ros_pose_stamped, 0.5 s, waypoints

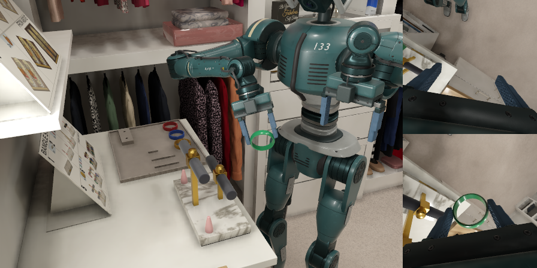R 338 33 235, 4 44 -90, -61 72 33, 70. L 308 267 338, 0 0 -100, 0 100 0, 110. Base. Camera 1034 617 710, -56 -69 -46, -77 64 -4
right_pose: {position: {x: 0.3380, y: 0.0334, z: 0.2349}, orientation: {x: -0.307, y: 0.924, z: 0.209, w: 0.093}}
right_gripper: {position: 0.0697}
left_pose: {position: {x: 0.3082, y: 0.2666, z: 0.3379}, orientation: {x: -0.001, y: 1.000, z: 0.000, w: 0.000}}
left_gripper: {position: 0.1100}
base: {forward: 0.0000, left: 0.0000, turn_left: 0.000}

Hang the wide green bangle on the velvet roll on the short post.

right_pose: {position: {x: 0.3733, y: 0.0861, z: 0.2265}, orientation: {x: -0.418, y: 0.869, z: 0.139, w: 0.224}}
right_gripper: {position: 0.0597}
left_pose: {position: {x: 0.3082, y: 0.2666, z: 0.3380}, orientation: {x: -0.001, y: 1.000, z: 0.000, w: 0.000}}
